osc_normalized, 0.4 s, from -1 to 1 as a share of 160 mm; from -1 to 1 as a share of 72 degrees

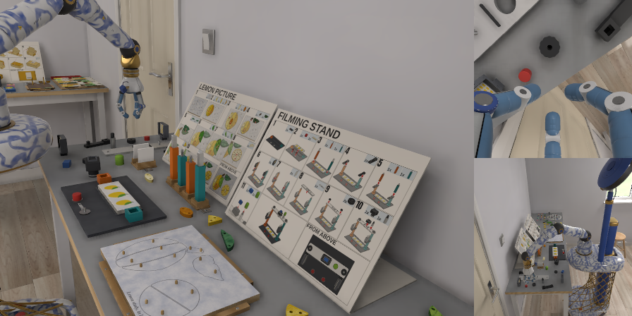R 560 293 104, 0 0 -100, -38 92 0, 31, tips 0 -24 145, 20 12 145, -21 12 145. Base. Camera 86 -1207 476, 51 79 -33, 85 -53 4

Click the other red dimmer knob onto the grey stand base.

[0.212, -0.158, -0.188, 0.001, -0.004, -0.072, 0.46, 0.000, -0.026, 0.012, 0.023, 0.014, 0.010, -0.019, 0.013, 0.015, 0.000, 0.000, 0.000]
